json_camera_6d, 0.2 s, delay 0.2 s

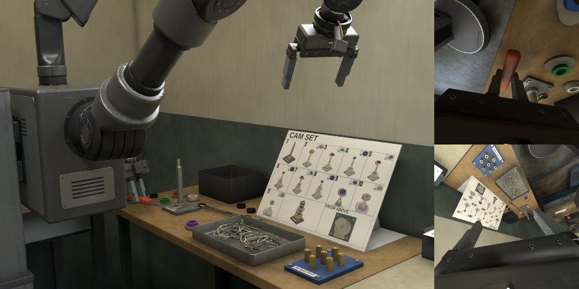R 199 -131 1029, -12 72 68, -97 7 -24, 110. L -261 179 1678, 28 96 -7, 68 -14 72, 21. Base. Camera 502, -3 -99 -17
{"right": {"position": [0.199, -0.131, 1.029], "rotation": [0.224, 0.689, -0.689, -0.967, 0.072, -0.243], "gripper": 0.110}, "left": {"position": [-0.261, 0.179, 1.678], "rotation": [-0.678, 0.252, 0.691, 0.680, -0.143, 0.719], "gripper": 0.021}, "base": [0.000, 0.000, 0.000]}

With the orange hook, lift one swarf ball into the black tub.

{"right": {"position": [0.198, -0.131, 1.028], "rotation": [0.224, 0.690, -0.689, -0.967, 0.071, -0.243], "gripper": 0.110}, "left": {"position": [-0.247, 0.119, 1.651], "rotation": [-0.372, 0.251, 0.894, 0.881, -0.209, 0.425], "gripper": 0.000}, "base": [0.000, 0.000, 0.000]}
